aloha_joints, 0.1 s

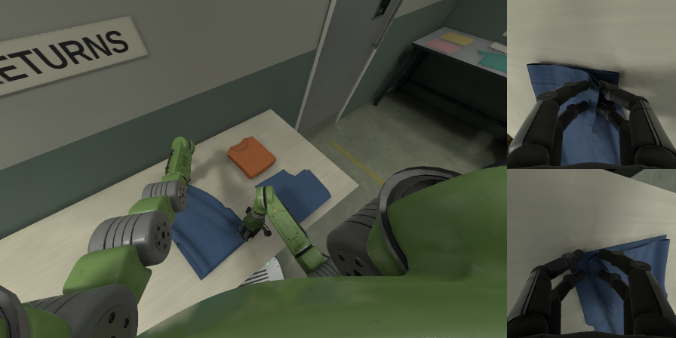R joints -17 -36 37 91 162 123 44, 260 -32 29, -24 37 -90, -33 84 43, 20, tips 19 -18 147, 18 18 146, -18 18 146, -18 -17 146. L joints -5 52 -13 36 123 106 -91, 594 259 32, -16 42 -89, 37 -81 -45, 8, tips 18 13 146, 18 -11 146, -18 -11 146, -18 11 145. Torso joints 795. Base. Head -15 58. Camera 101 -18 828, 51 -14 -85, -26 -97 0
[-0.079, 0.908, -0.221, 0.627, 2.140, 1.849, -1.590, 0.06, 0.018, 0.013, 0.146, 0.018, -0.011, 0.146, -0.018, -0.011, 0.146, -0.018, 0.011, 0.145, -0.298, -0.622, 0.652, 1.585, 2.835, 2.153, 0.769, 0.16, 0.019, -0.018, 0.147, 0.018, 0.018, 0.146, -0.018, 0.018, 0.146, -0.018, -0.017, 0.146, 0.795, 0.000, 0.000, 0.000, -0.260, 1.007]

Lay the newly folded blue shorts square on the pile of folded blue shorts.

[-0.067, 0.845, -0.197, 0.736, 2.202, 1.877, -1.642, 0.08, 0.018, 0.014, 0.146, 0.018, -0.011, 0.146, -0.018, -0.013, 0.146, -0.018, 0.012, 0.146, -0.307, -0.660, 0.650, 1.637, 2.810, 2.096, 0.794, 0.16, 0.018, -0.019, 0.147, 0.018, 0.018, 0.146, -0.018, 0.018, 0.146, -0.018, -0.018, 0.146, 0.795, 0.000, 0.000, 0.000, -0.260, 1.007]
